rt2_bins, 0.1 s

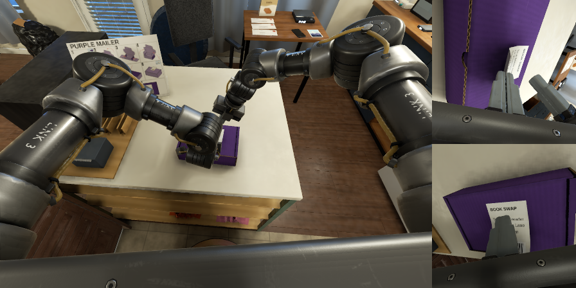R 609 -45 129, 7 36 -93, -19 -91 -37, 0. L 528 -11 116, 69 -15 -71, 69 -15 71, 0. Base. Camera 122 -4 681, 57 -3 -82, -6 -100 0

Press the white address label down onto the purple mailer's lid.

0 129 132 121 128 128 128 254 127 128 126 128 128 128 255 128 128 128
